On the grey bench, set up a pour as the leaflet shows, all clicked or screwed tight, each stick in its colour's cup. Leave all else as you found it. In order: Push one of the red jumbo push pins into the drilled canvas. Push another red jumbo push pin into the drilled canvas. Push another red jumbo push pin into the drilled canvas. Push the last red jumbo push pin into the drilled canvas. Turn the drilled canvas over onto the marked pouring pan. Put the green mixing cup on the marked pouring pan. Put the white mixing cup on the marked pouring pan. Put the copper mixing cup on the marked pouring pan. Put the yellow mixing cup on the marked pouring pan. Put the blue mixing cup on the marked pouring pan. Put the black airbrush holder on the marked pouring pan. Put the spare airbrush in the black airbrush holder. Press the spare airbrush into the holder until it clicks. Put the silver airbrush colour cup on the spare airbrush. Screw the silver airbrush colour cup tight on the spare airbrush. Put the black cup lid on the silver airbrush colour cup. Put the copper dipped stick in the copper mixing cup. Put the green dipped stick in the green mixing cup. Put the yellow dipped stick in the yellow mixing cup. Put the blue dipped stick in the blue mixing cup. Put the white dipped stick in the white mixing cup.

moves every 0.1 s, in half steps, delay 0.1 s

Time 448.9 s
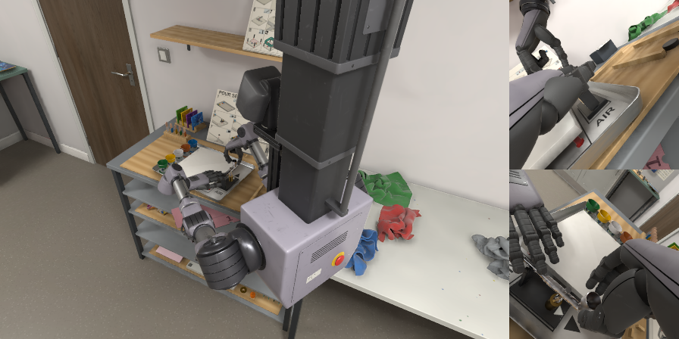C538 R485727554501600501404501528029t515525624i522569626m505569625r489540566l473538559e540716484 L459750523535590527428545447030t556396574i530357597m505346602r480355598l456378585e463707432

R504500497497396501500
R504500497497400501500
R502500496497434501500
R502500496499472502500
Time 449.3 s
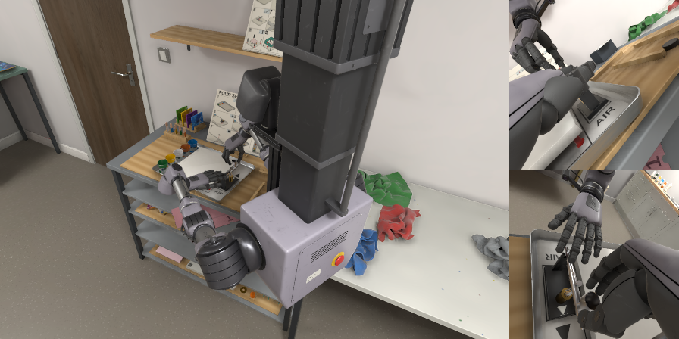C538 R485727555500600500410500457029t515525624i522569626m505569625r489540566l473538559e539697498 L459750524535590527428544447029t556396574i530357597m505347602r480355598l456378585e463707432

hold
hold
Rt500501500i500497500m500498500
R500502500499500497500t500505500i499494500m500495500
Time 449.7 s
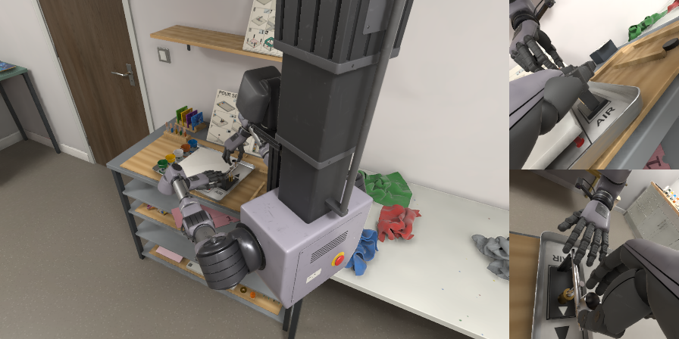C538 R485727554499600500411499455029t515525624i522568626m505569625r489540566l473538559e539696498 L459750524535590527428545447029t556396574i530357597m505346602r480355598l456378585e463707432

R500502500m500495500
Rt500504500i499494500m500495500 Lm500525520
Rt500499500i499494500m500495500
Ri499494500m500495500
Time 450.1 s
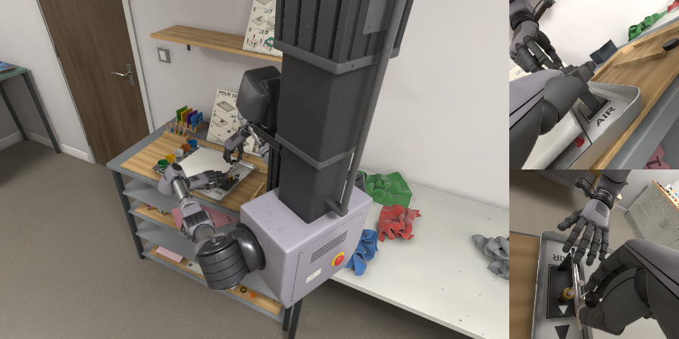C538 R485727555501600500411500454019t515528624i522562626m505563625r489540566l473538559e539695498 L459750524535590527428545447029t556396574i530357597m505347602r480355598l456378585e463707432

Rt500499500i500499499m500494500
Rm500494500
R503502499500508500500t500504499i500494498m500498499
R501502498501542498500t501511497i499491498m500496497r500500498l500500499
